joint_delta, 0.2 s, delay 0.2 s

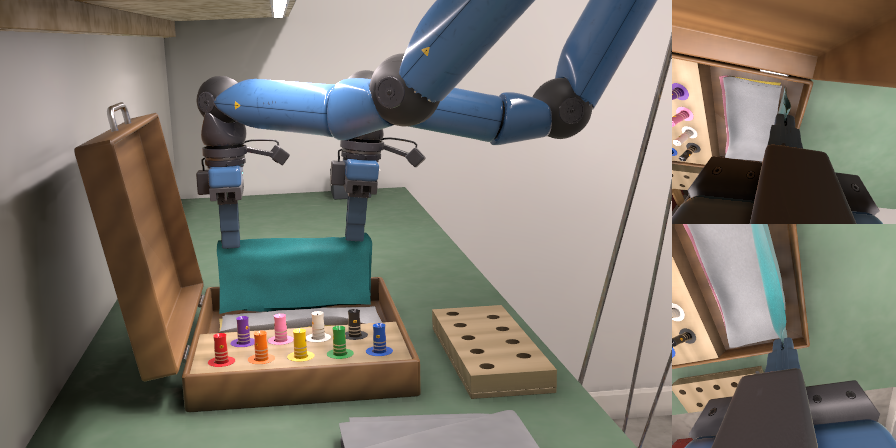R joints -39 23 81 -1 -97 3, 487 106 141, 10 7 -99, 59 -81 0, 3. L joints 1 37 57 0 -94 35, 650 224 141, 0 0 -100, 59 -81 0, 2. Torso joints 801. Base. Camera -181 1215 449, 52 -82 -22, -85 -53 -4

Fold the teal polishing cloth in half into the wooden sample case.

R469500461497539531502 L523467517500516477499 B500500500
